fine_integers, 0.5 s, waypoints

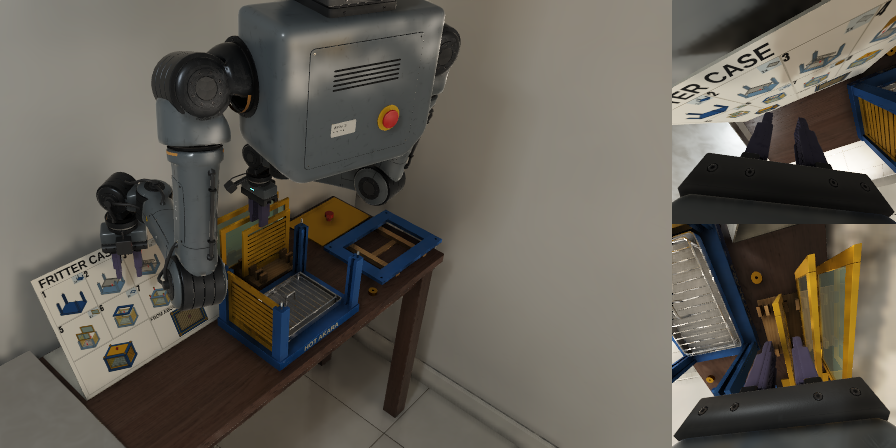R 432 -94 186, 0 0 -100, 98 22 0, 26. L 310 310 249, 0 0 -100, -34 -94 0, 32. Base. Camera -856 624 1195, 65 -50 -57, -57 -82 7
43212,-9376,18558,-19601,-24513,36,2581,30996,30988,24884,-30924,5454,17,3230,0,0,0

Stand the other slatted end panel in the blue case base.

43284,-9420,11558,-19669,-24468,72,781,31005,30972,24893,-30925,5456,18,3230,-1,-2,2
